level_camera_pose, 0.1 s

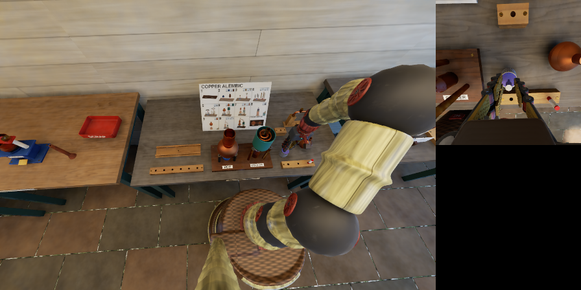R 402 780 399, 0 100 0, 100 0 7, 26. Base. Camera 873, 0 88 47, 100 0 0
R601695350500600500600500507026 B500500500

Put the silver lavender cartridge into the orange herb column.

R601695350500600500600500507009
